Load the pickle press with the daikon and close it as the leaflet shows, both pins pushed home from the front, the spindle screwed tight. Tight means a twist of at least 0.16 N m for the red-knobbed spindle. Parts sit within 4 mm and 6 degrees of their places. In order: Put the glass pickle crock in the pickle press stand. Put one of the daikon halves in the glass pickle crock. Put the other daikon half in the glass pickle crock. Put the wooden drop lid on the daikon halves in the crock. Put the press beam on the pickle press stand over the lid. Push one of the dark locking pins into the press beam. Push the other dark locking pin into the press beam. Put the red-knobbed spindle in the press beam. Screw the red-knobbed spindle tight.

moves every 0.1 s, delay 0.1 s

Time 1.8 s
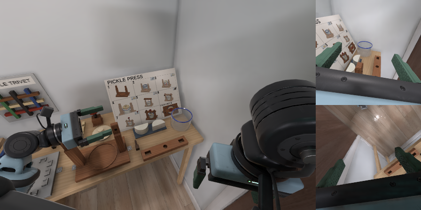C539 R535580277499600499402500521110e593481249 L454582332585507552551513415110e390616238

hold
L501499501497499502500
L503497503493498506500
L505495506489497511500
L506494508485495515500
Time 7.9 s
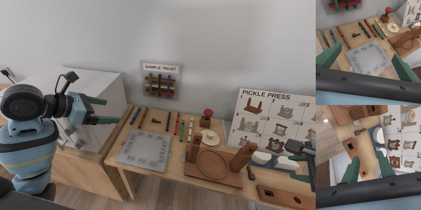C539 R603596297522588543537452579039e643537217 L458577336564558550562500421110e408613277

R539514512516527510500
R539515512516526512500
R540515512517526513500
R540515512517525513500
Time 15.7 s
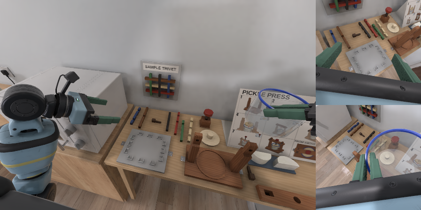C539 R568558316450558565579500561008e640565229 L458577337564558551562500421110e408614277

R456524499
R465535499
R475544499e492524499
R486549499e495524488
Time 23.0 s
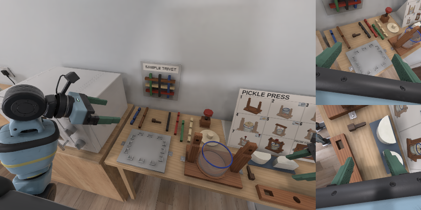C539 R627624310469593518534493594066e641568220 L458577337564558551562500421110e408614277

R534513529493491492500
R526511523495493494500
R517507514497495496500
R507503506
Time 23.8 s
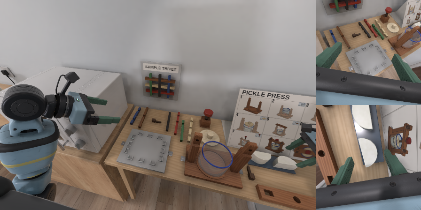C539 R641629322475597505520500598066e632572245 L458577337564557551562500421110e408614277

R496517502500499498500
R496520502
R497518502
R498515501
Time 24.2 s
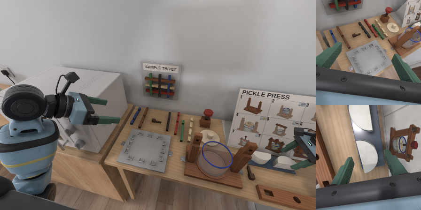C539 R639637322477597505519500598066e630575246 L458577337564558551562500421110e408614277

R499512501
R499507500
hold
R500500500
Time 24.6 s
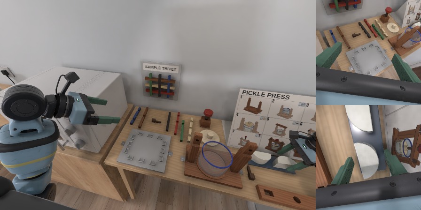C539 R639640322477597505519500598066e630577246 L458577337564557551562500421110e408614277

R500500500500500500468
hold
hold
hold
hold
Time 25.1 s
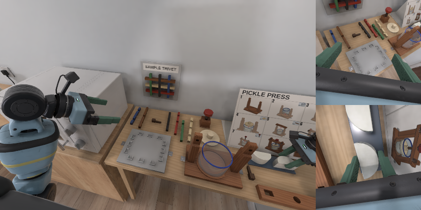C539 R639640322477597505519500598040e630577246 L458577337564557551562500421110e408614277

hold
R500498500500500500494
R500487500
R500475500
R500471499
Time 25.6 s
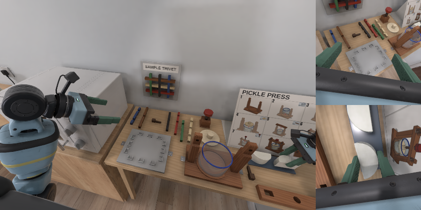C539 R639636322477597505519500598038e630576246 L458577337564558551562500421110e408614277

R500474499
R500485500
hold
R500500500
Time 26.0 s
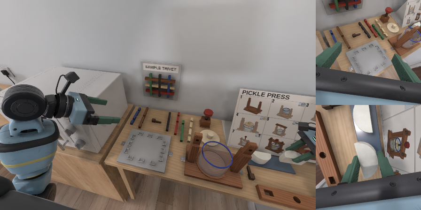C539 R639628322477597505519500598038e632572245 L458577337564558551562500421110e408614277

hold
R499498499
R490492495
R480485491501500499500
R470478487502500499500
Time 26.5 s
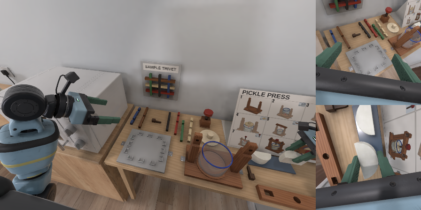C539 R636625321477597505519499598038e633572243 L458577337564558551562500421110e408614277

R463474483502500500500
R460472482502501501500
R460472482502501501500
R460471482502500500500
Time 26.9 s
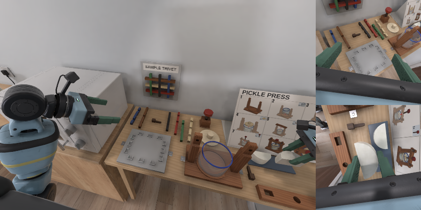C539 R620614314478597509520495598038e637569233 L458577337564557551562500421110e408614277

R459472482502500500500
R458474483502501500500
R456477485503501500500
R453483488
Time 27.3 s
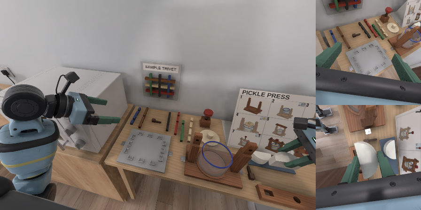C539 R602602306480597513521492597038e640566229 L458577337564557551562500421110e408614277

R451489491502500501500
R450496495503500501500
R449502498503501500500
R449508503502501500500
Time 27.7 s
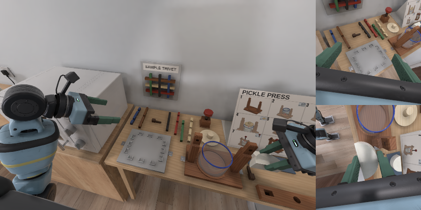C539 R581598302480596517521488597038e638568234 L458577337564558551562500421110e408614277

R452513509502500500500
R460517518503500500500
R468520527503501500500
R481521536503501500500
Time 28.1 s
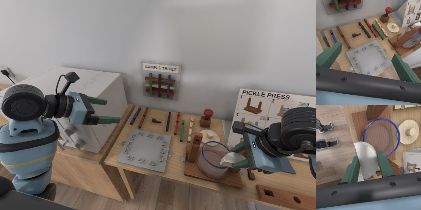C539 R559606310481596520523484596038e626578251 L458577337564558551562500421110e408614277

R492521541
R501516535502500500500
R505511525502500499500
R504505513
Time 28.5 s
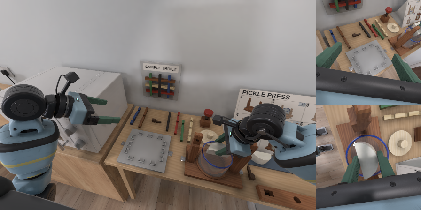C539 R558613324481596523523482596038e620581258 L458577337564558551562500421110e408614277

R502501504501500500500
hold
hold
R501510501500501500500
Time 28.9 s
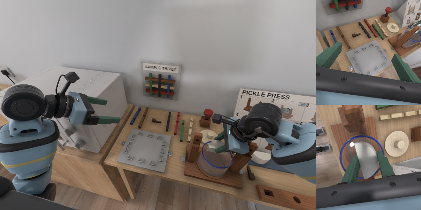C539 R558614325481595524523481595038e620581258 L458577337564557551562500421110e408614277

R502520502
R503525502
R503524502501500501500
R502523502
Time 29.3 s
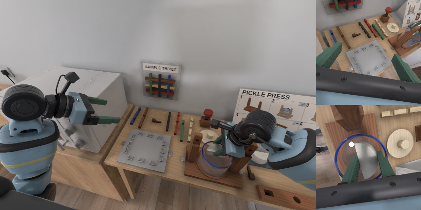C539 R559622326481595524524481595038e620584256 L458577337564558551562500421110e408614277

R502521502
R502519502
R501518501
R500513501
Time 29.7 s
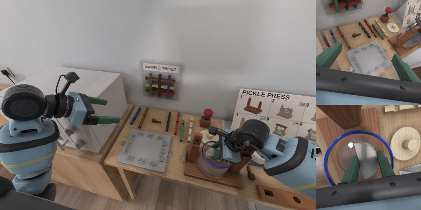C539 R560632326481595524524480595038e619587254 L458577337564557551562500421110e408614277

R500508501
hold
R500501500500500500510
R500500500500500500504
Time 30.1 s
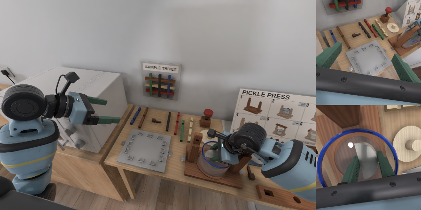C539 R560635327481595524524480595038e618589253 L458577337564557551562500421110e408614277

hold
hold
R500499500500501500500
R500497499503503499500
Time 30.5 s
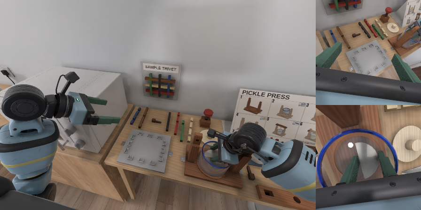C539 R560635327481595525524480595042e618589253 L458577337564557551562500421110e408614277

R500496499508504499500
R501496500511505498500
R502496502511505498500
R501498503510503498500
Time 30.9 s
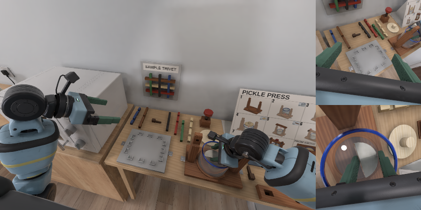C539 R560633327485592537530468590042e620590250 L458577337564557551562500421110e408614277

R501498503508502498500
R500499501505501499500
R500498500
R499491496497499500500
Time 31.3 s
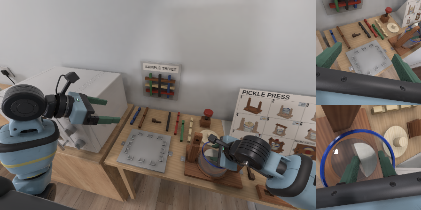C539 R560633328488588546531459586042e621591247 L458577337564557551562500421110e408614277

R498480493494498501500
R496469494490496502500
R496464495487495502500
R496467496488495502500
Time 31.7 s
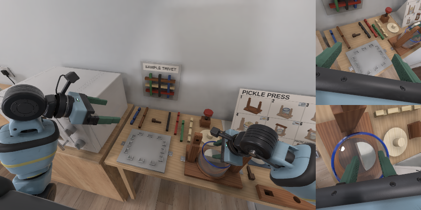C539 R559622325485592536528469591042e621587251 L458577337564557551562500421110e408614277

R497476497491496502500
R498487498495498501500
R499496499498499500500
R500500500
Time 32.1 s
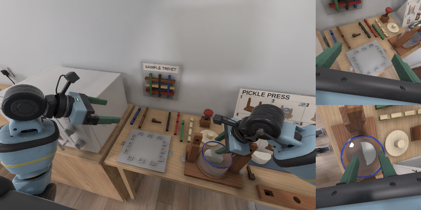C539 R558613324481595525524480595042e620581257 L458577337564558551562500421110e408614277

hold
hold
hold
R511495496499501499500
R523490492497501497524
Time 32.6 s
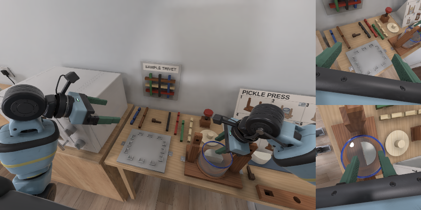C539 R559613324481595524524481595042e620581257 L458577337564558551562500421110e408614277

R535485487495501496500
R544483484494501495500
R551487485494501495500
R554496488494501494500
